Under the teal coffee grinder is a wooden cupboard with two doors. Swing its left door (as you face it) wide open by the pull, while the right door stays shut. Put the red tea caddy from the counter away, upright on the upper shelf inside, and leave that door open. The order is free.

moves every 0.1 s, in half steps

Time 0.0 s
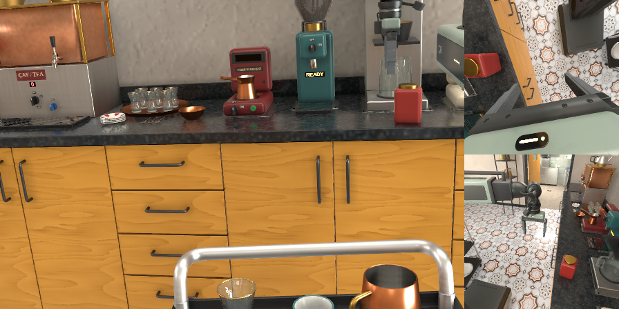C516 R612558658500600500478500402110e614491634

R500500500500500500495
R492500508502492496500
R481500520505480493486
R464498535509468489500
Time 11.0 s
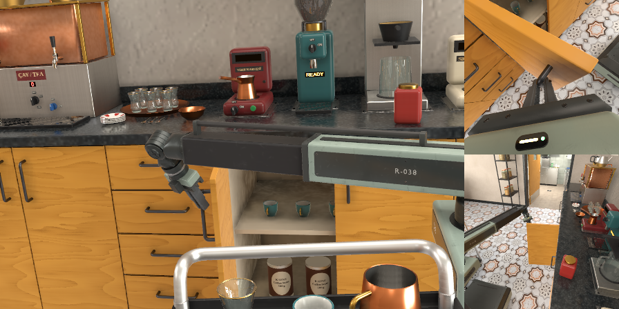C516 R463649645538586535568500426012e459591610

R430502523499502502500
R461502516
hold
hold
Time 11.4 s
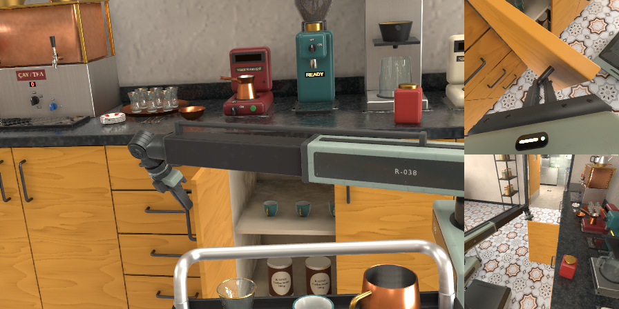C516 R454649648538586534566500425012e450591613

hold
R500502504497498501518
hold
hold
hold
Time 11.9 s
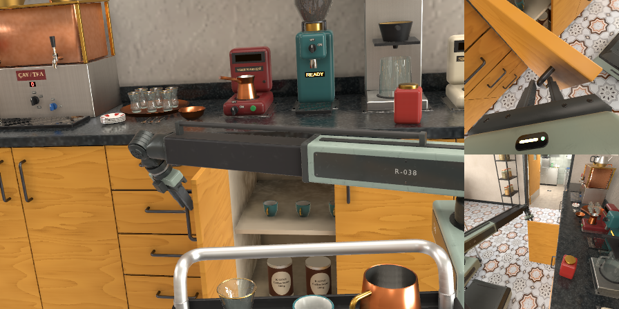C516 R454649649538586534567500426030e450591613

R499500502
hold
R495502496499500502500
R477516477491500511500
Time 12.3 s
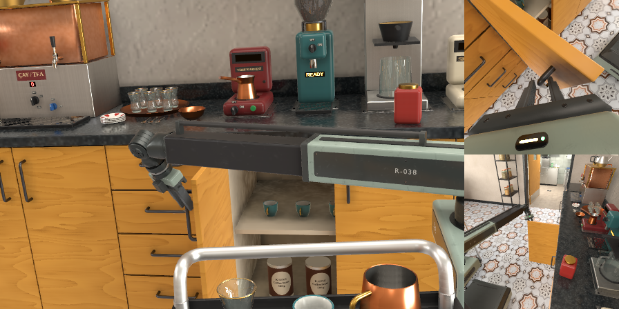C516 R453650648536587533567500426030e450591614

R459528452481500518505
R473520419485498515500
R504506393496496505538
R542490385507496494500
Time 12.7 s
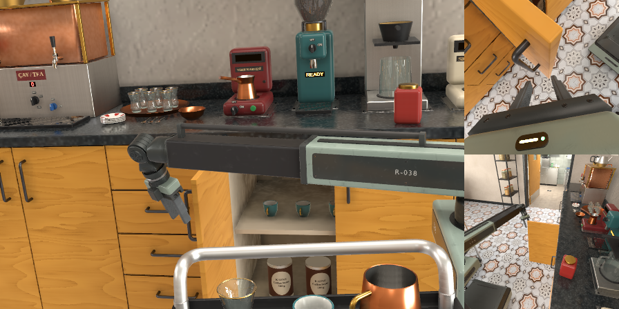C516 R450653630529592527568500427063e452591604

R573480398515496485540
R600468423520498478528
R618458447522500474522
R627452477524500473500
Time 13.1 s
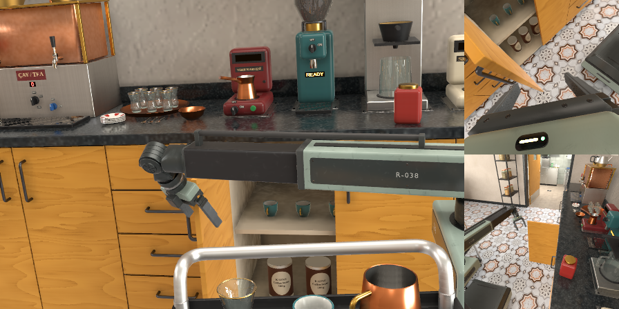C516 R471646615541582541570501428110e464591581

R633446499524500473500
R630444520524500473500
R628442536524502473500
R623442547522502474500
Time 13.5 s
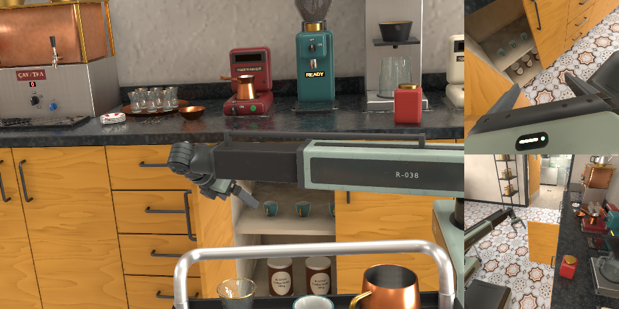C516 R497635620554566553570501429110e482591574

R620442555521502476500
R619438563523502477500
R614440565523502477500
R614440570520500478500
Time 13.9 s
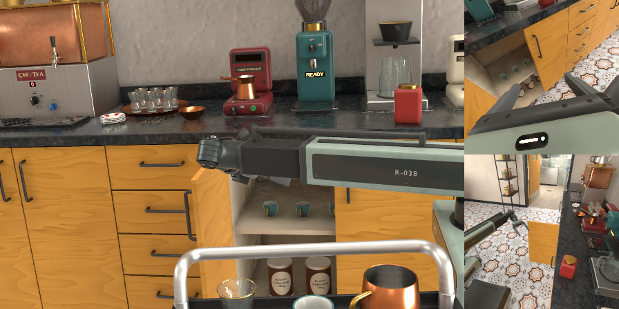C516 R522624632563549561570500428110e499591579

R611440571519500480500
R608436574519500480500
R607436575519500480500
R606440577519498480500
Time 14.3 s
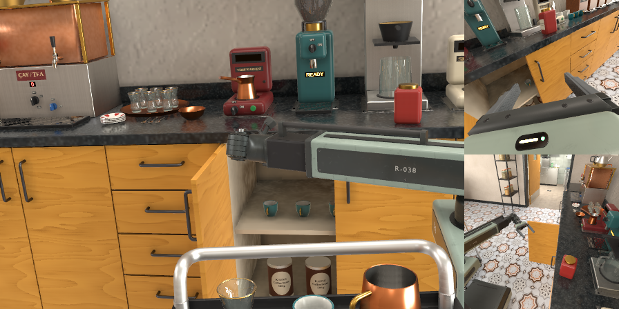C516 R541614645567534566570500428110e517591587

R605440576519496480500
R606438577519496480500
R603440576519496482500
R603440576520496483500
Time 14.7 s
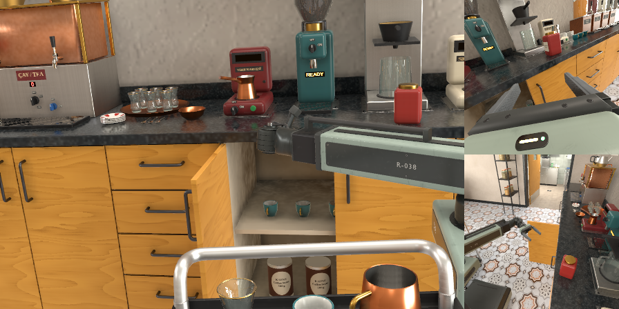C516 R565602662569516571572500430110e535591596

R605440576520494483500
R605440575519492482500
R604442572519492482500
R607442571520490484500
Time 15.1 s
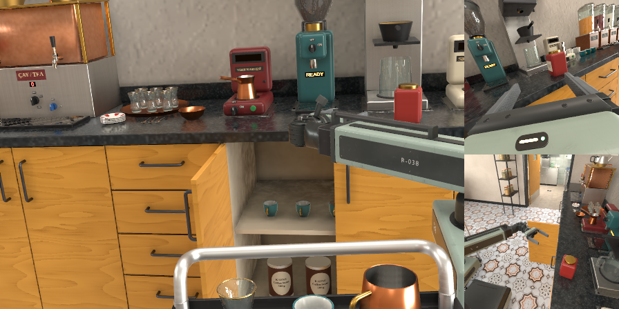C516 R587590677566499575575500434110e555591605

R607442571520488484500
R607444566520488484500
R608444567520486484500
R612446564519484486500
